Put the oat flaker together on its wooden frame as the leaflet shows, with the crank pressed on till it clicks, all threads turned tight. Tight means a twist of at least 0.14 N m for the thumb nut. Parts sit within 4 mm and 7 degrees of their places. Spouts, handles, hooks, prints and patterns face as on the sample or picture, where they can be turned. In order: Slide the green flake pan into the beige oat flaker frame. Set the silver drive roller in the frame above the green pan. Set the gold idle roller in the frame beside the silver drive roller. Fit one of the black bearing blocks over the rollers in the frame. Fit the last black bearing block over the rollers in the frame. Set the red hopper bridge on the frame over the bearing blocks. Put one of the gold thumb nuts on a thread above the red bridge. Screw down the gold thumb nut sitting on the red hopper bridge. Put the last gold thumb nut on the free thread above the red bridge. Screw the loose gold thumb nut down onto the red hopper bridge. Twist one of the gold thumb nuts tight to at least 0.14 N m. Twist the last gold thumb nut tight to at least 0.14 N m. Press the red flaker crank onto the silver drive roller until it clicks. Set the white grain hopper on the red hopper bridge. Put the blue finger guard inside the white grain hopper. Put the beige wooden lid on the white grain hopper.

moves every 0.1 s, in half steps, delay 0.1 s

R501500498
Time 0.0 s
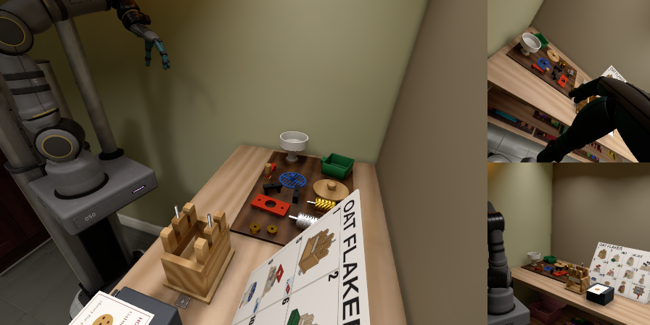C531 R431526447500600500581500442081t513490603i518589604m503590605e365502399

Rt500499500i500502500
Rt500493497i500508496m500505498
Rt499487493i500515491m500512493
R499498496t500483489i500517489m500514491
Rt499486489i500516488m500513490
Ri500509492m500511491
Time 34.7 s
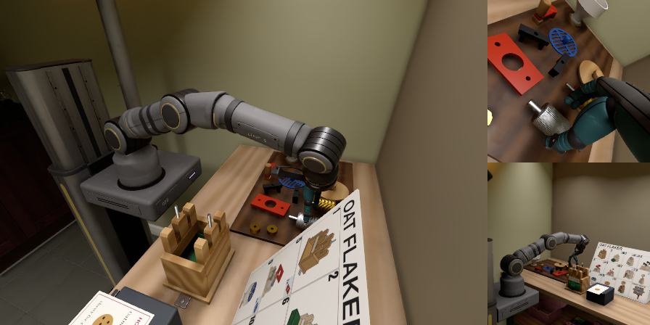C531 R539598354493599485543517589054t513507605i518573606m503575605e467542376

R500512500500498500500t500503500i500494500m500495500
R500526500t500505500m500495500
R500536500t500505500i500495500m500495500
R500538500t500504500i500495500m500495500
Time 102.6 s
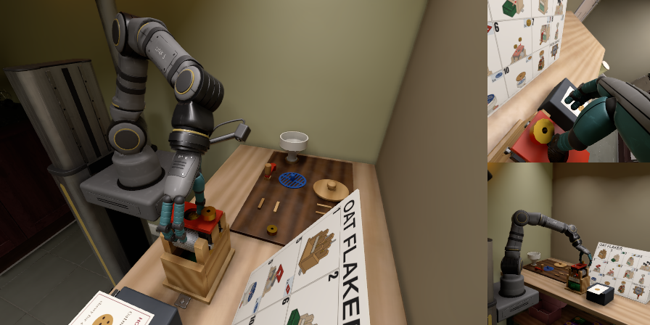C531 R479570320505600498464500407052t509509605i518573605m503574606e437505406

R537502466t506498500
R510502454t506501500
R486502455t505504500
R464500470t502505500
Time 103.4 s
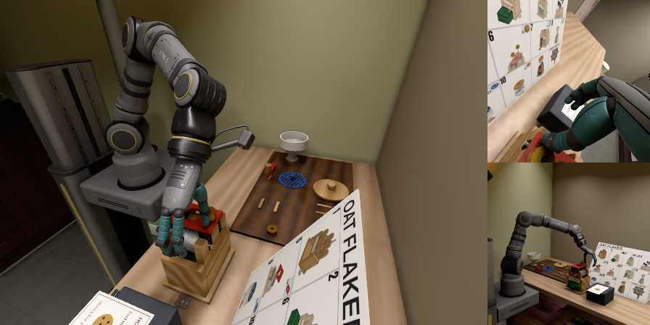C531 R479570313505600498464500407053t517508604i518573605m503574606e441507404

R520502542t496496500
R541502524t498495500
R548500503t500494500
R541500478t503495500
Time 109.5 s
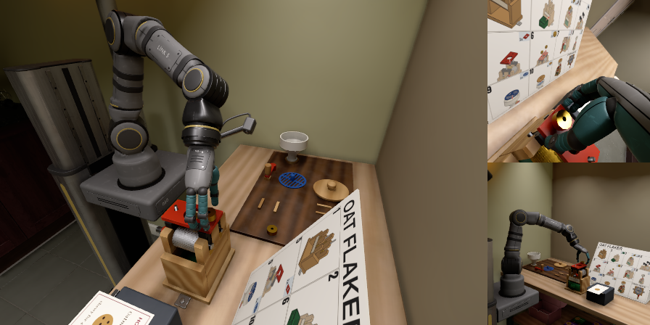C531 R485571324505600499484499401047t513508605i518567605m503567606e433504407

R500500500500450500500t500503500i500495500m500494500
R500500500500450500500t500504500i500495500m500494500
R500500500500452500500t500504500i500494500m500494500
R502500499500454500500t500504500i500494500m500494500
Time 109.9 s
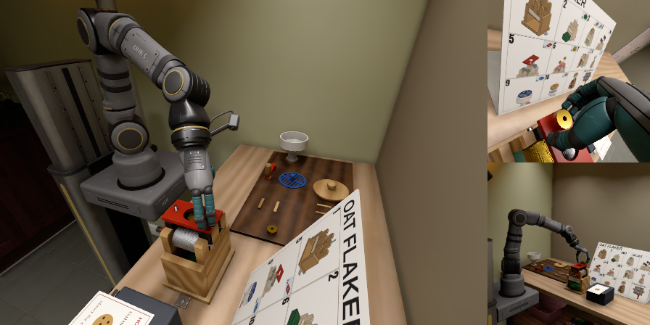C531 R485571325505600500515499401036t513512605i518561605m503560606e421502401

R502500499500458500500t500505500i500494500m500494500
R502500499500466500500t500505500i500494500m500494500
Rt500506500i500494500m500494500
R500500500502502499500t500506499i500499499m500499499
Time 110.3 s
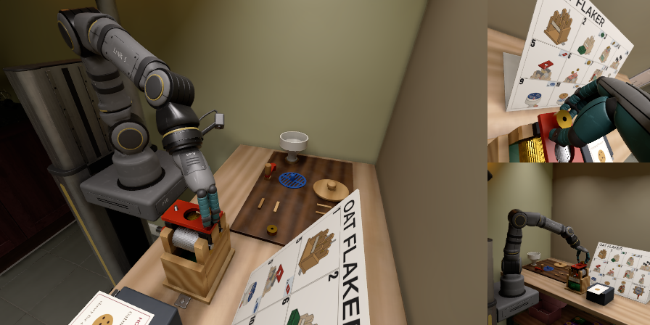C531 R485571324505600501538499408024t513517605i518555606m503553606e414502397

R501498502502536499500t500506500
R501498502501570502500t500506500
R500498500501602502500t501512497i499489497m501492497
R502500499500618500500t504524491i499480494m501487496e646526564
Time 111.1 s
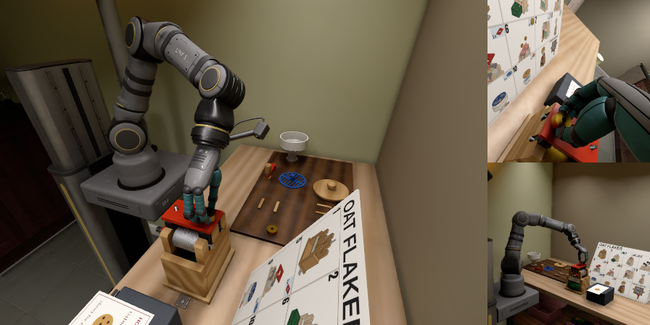C531 R485571324504600497450499414015t506524604i520551605m504552606e442508409

Rt514534484m500483492
hold
Rt515533484m501485493
R504500499t512526490i495482492m499488495
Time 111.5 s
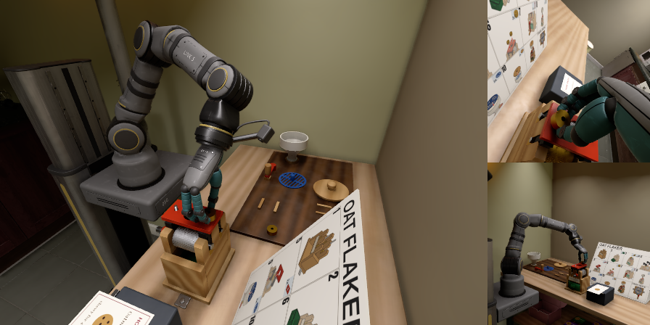C531 R484571324504600497442500418014t506524604i521551605m506551606e447510409

Rt504510498i498494498m499496499
Rt499500500i501500500m501500500
R501502502t499500500m501500500
Rt500499499i501501499m500501499
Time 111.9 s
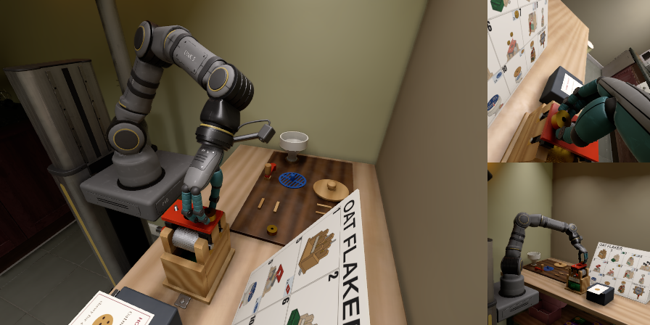C531 R484571324504600497442500418019t506522604i520553605m505554607e447510409

Rt500499499i501501499m500501499
R502500499t501495500i501505500m500505499
Rt504491501i499512500m500511499
Rt505487501i498516500m499516499
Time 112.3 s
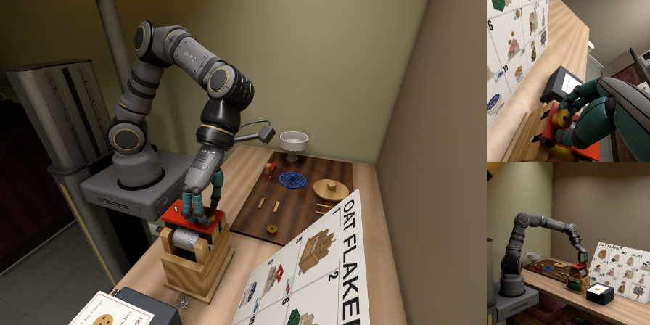C531 R485571325504600497443500418025t506519604i522557605m505558606e447510409

R499498498t505487500i497515500m499514499
Rm499508500
Rt502496500i498504500
hold
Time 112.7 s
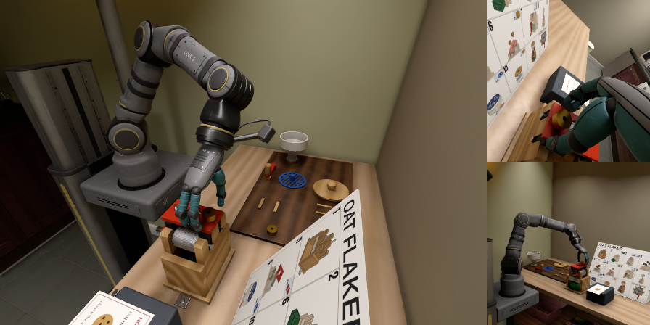C531 R485571324504600497443500418055t512506604i519573605m504573605e447510409

hold
R502500499500486500500t501507500i500494500m500495500
R502500499500470500500
R499500498500454500500i500494500m500495500
R499498498500446500500t500505500i500495500m500495500
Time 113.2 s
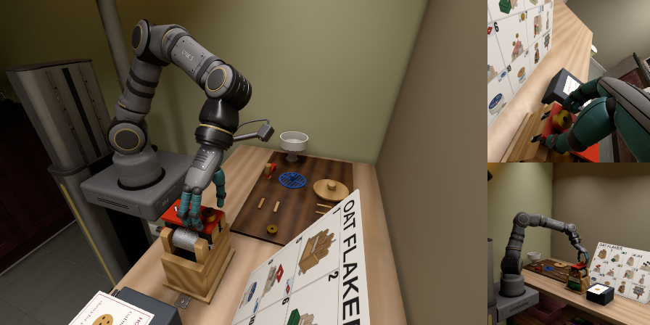C531 R485571324504600497449500414047t513510604i518569605m504570605e445509409

R500500500500440500500t500504500i500495500m500495500
R502500499500436500500t500504500i500495500m500495500
R502500499500432500500t500504500i500495500m500495500
R502500499500432500500i500495500m500495500
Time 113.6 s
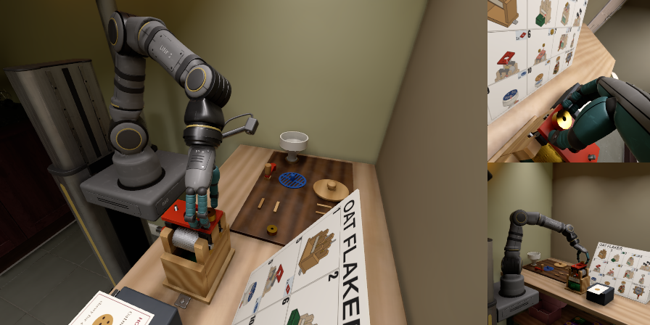C531 R485571324505600499477500403037t513514604i518564605m504565605e432504406

R500500500500434500500t500503500i500495500m500495500
R500500500500440500500t500503500i500495500m500495500
R499500498500446500500t500504500i500495500m500495500
R500500497500456500500i500495500m500495500e454504473
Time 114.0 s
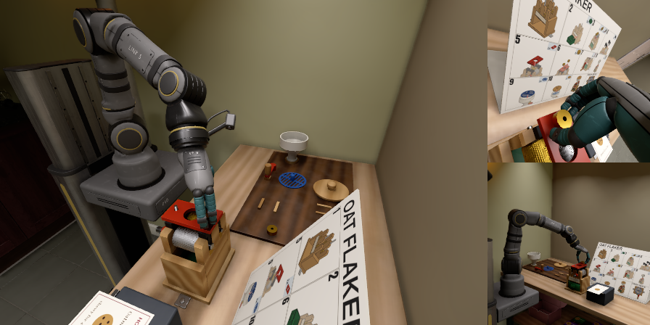C531 R485571325505600501522500403026t513518604i518557605m504558605e418502400

Rt500504500i500499500m500495500
R500500500500498500500t499499500i500501500m500495500
R500500500500534500500t500506499i500495499m500498499
R500500500500568500500t501519495i499486496m500494497
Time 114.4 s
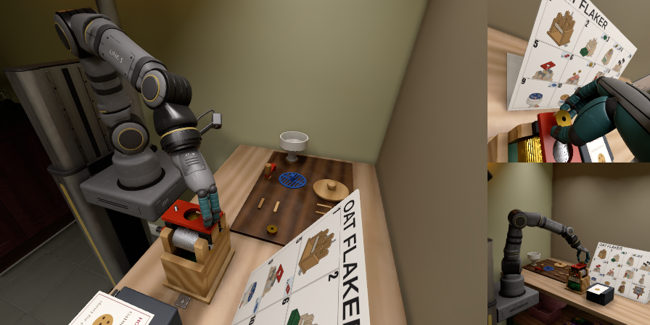C531 R485571324504600501540500408021t513520605i518556606m504553606e413502396

R502500499500596500500t502527490i499481493m500491495
R500500500500612500500t504528488i499481492m500489495e636520562
R499500498500612500500t506531486i499480491m500487494
R497500500500600500500t510531486i498480491m501487494
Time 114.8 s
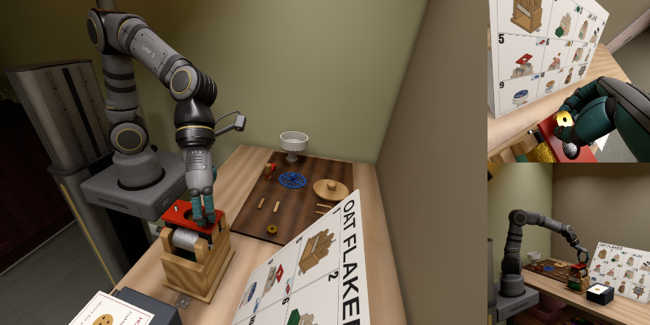C531 R485571324505600500492500400016t508524604i519552605m503554605e428503404

R499500498500568500500t512530486m501487494
Rt514530486m501487494
hold
R499498498t518529486i491485492m501486493
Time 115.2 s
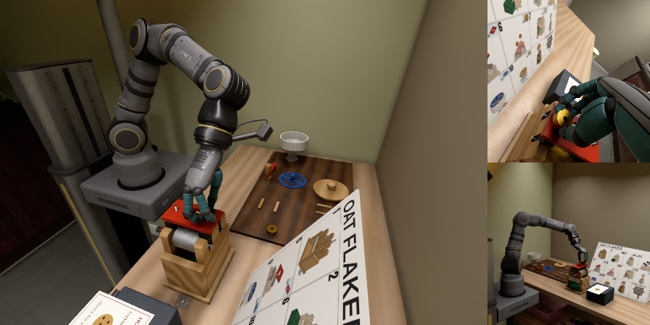C531 R485571324504600497448500415011t504527602i525546603m503554605e445509409

hold
Rt514523492m500489495
R499500498t505508498i496495498m499496499
Rt500499500i500501500m499500500
Rt500499500i501501500m500501500
Rt501499500i501501500m500502500
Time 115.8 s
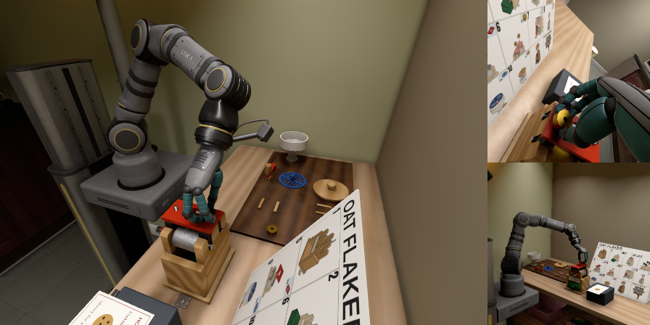C531 R485571324504600497448500415014t502525602i525548604m503555605e445509409

Rt501498500i501502500m500502500
R499498498t504494501i500508500m500505500
Rt508488502i496516501m500510500
Rt508485502i493522501m500514500
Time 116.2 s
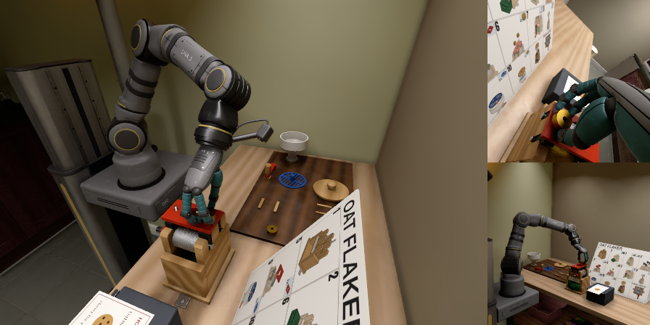C531 R485571324504600497447500415023t505521603i526553604m503559605e445509409

Rt505486501i495517501m500513500
Rt503492500i496509500m500508500
Ri497503500
hold
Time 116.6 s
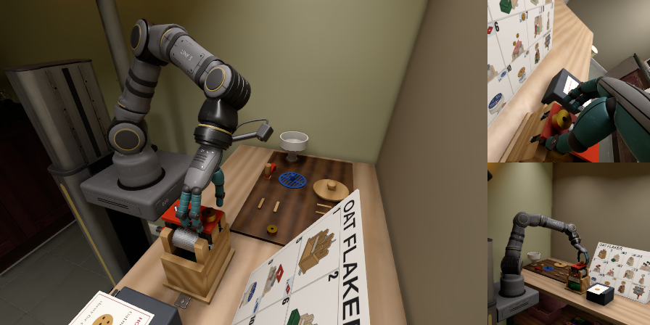C531 R485571324504600497447500415053t511507604i520572605m503573605e445509409

R500496500t501503500i498497500m500497500
R500476500t501506500m500498500
R504454505500498500500t501514499i499492500m500496499
R513444530501488502500t500503500i500498500m500499500
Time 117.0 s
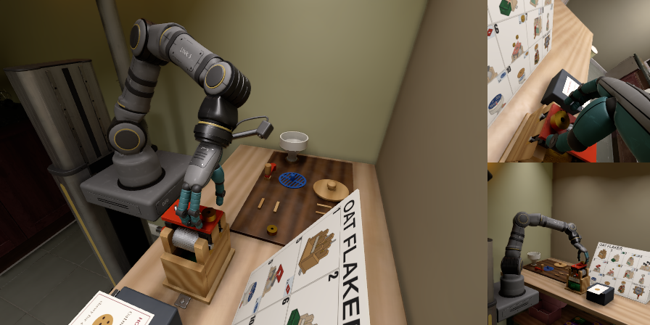C531 R485568324504600497447500415048t513510604i517570605m503571605e445509409

R529452561501476502500t500497500i500501500m500499500
R548482594502466503500
R562514613501460504500t500496500
R575550614502458506500
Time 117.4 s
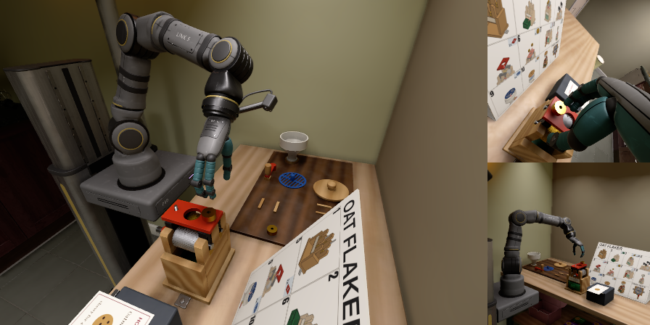C531 R490562336503600498460500408047t513510604i517569605m503570605e437506410

R581578602502460506500
R585602574502466503500
R583616545502472503500
R574616514503480500500
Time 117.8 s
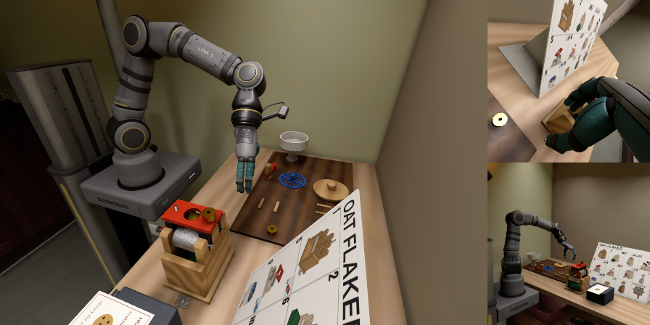C531 R505576353500600499483499401048t513509604i517570605m503570605e439507415

R561608491503488500500
R544586479502494499500
R532568473
R520548477
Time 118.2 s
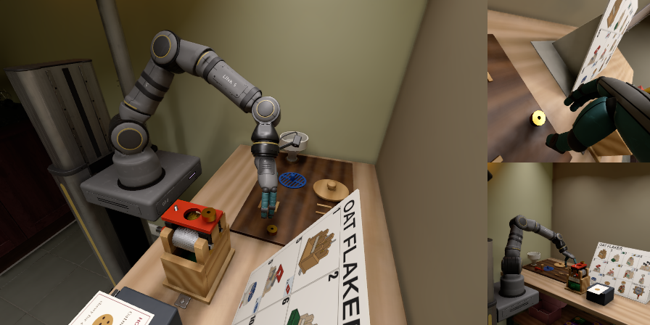C531 R515594352499600500490500400048t513509604i517570605m503570605e453515418

R512536483
R505520491
hold
hold
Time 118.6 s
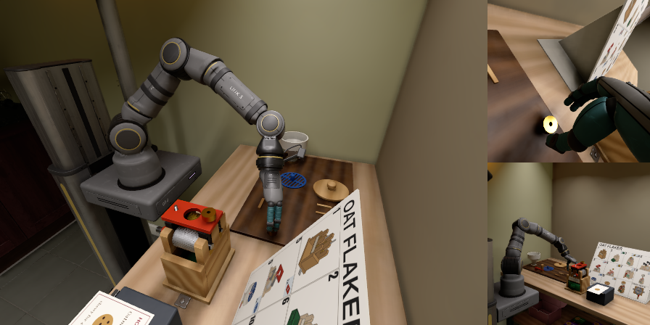C531 R517600350500600500491500400048t513509604i517570605m503570605e459520417

hold
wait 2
R499512498t500506500i500495500m500495500
R499526498
R499538498i500495500m500495500
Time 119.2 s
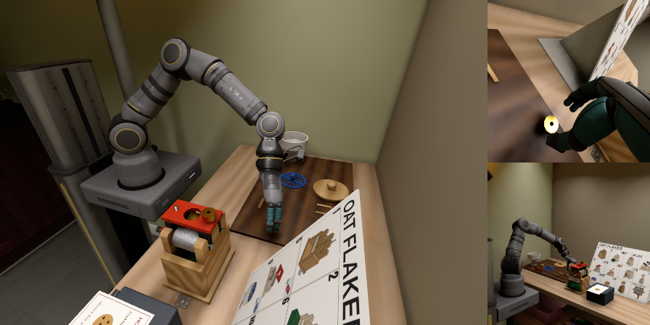C531 R517601350500600500491500400043t513512604i517567605m503568605e459520417

R500538497t500504500i500495500m500495500
R499532498t500504500i500495500m500495500
R500522500i500495500m500495500
R500512500t500503500i500495500m500495500
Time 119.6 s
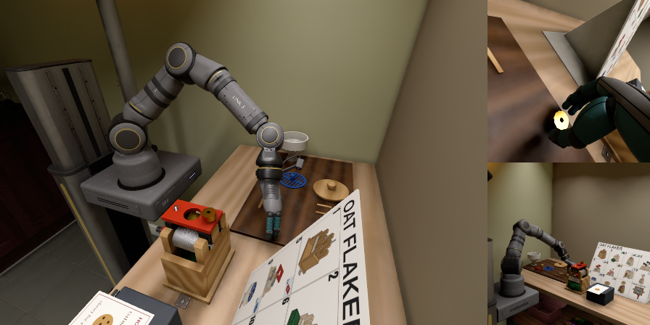C531 R517607350500600500490500400031t513517604i517561605m503561605e461522418

Rt500503500i500495500m500495500
Rt500504500i500495500m500495500
Ri500495500m500495500
Rt500504500i500495500m500495500
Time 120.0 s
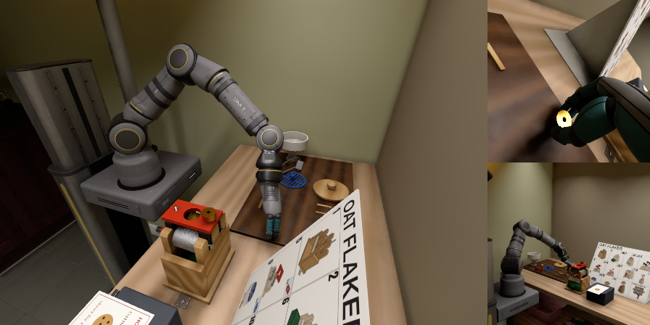C531 R517608350500600500490500400022t513520604i517555605m504555605e462523418

Rt500499500i501500500m500495500
R500492500t500503499i500498499m500499499
R500482500t500509498i500495498m500499498
R499468498t500512497i500493498m500498498
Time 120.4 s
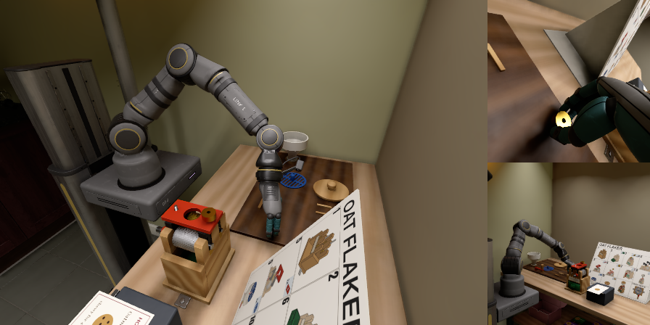C531 R517608350500600500490500400020t513520604i518553605m503553605e462523418

R499462498t500510498i500494499
R500468497t501509498m500496499
Ri499494498
Rt501510498
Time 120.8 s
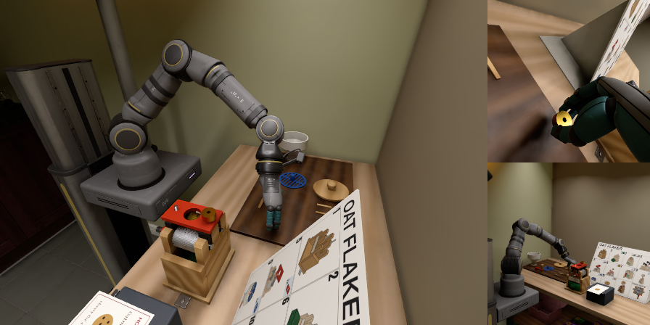C531 R517602350500600500491500400018t513522604i518553605m503553605e460521417

hold
hold
Ri500493498
R499496498t501511497
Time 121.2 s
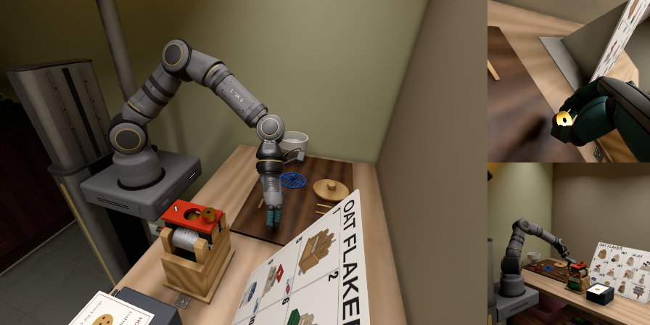C531 R517602350500600500491500400018t513522604i518552605m503553605e459520417

R496472498500502500500
R492444496500504500500
R481412492500510500500t501511497
R466394486500514500500
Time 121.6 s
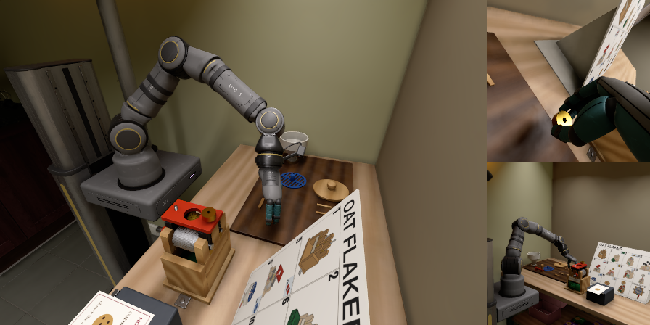C531 R516596349500600500489500401018t513522604i518552605m503553605e458519417

R442384477499522498500t501512497i499492497m501495498
R420382466499528498500
R400392459500532497500
R388406453502536499500
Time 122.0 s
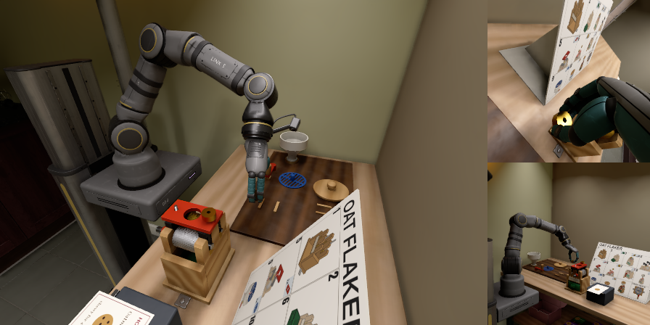C531 R506576345501600499476500403018t513522604i518552605m504553605e448511415

R375424450500538500500
R371440448500540500500
R375462450500538500500
R388484453500534500500
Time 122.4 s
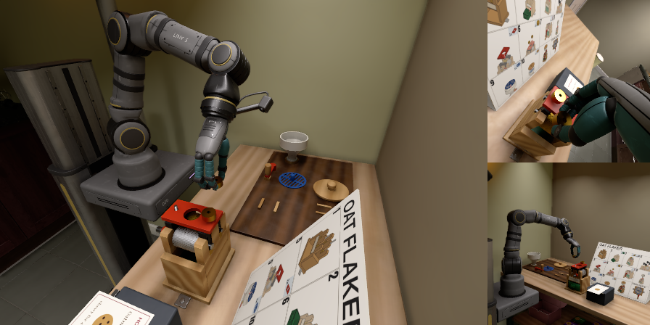C531 R484562337503600499454501411018t513522604i518552605m504553605e433504409

R412506462500524500500
R436522473498516501500e440498448
R463530485e467500470
R485528494498504501500e493500491
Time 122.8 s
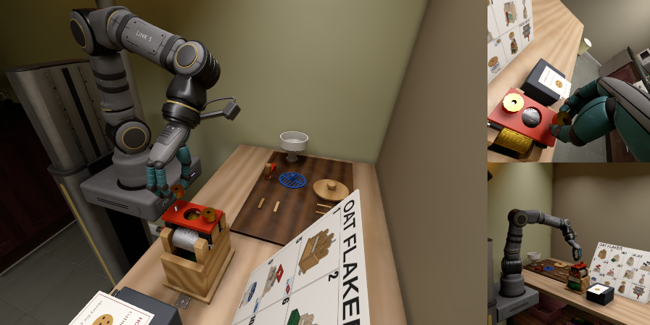C531 R469563331503600499442501418018t513522604i518552605m504553605e419502399

R496518498e505500504
Re505500504
hold
hold
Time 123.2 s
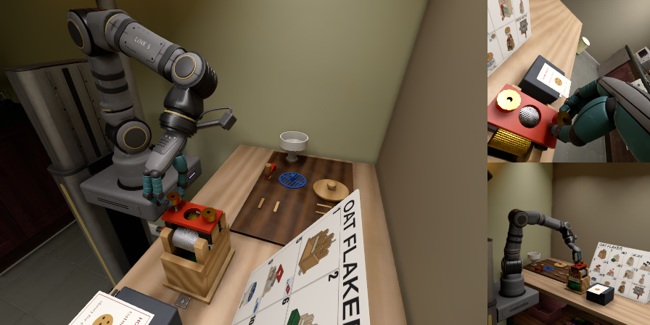C531 R468566330503600498441500419018t513522604i518552605m504553605e418502398

R502502499501500502500
R504506499
R504506499501500502500
R503506500
R500506500501506502500e523502517
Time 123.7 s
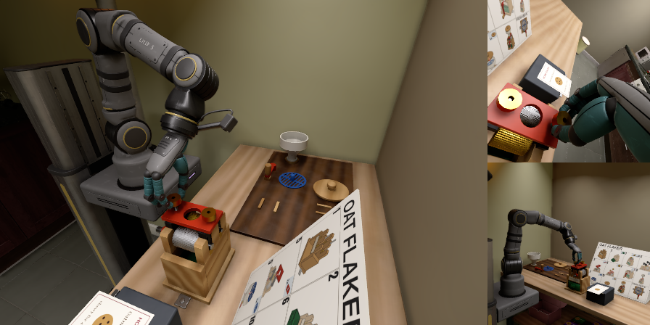C531 R468567330502600499441500419018t513522604i518552605m504553605e422502402

R499506498500514500500e542506528
R500506497500530500500
R502506499500548500500
R500508500500568500500
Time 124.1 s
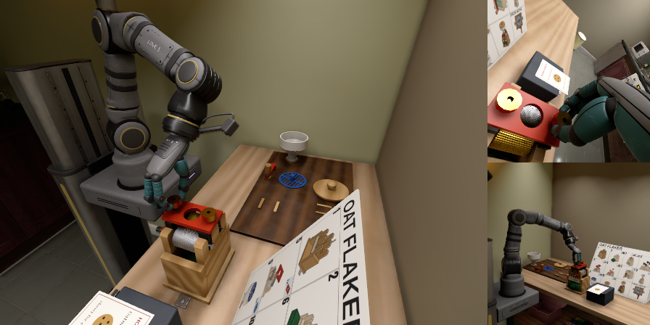C531 R468568330502600499435500424018t513522604i518552605m504553605e428503406

R500508500500582500500
R500506500500590500500
R500506500502590499500
R500504500502576499500
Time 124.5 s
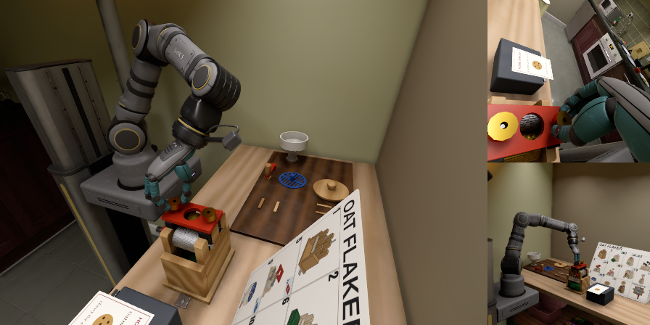C531 R468569330501600498408500461018t513522604i518552605m504553605e448511409

R500502500502558499500
R500502500501534502500
hold
R502502499500504500500
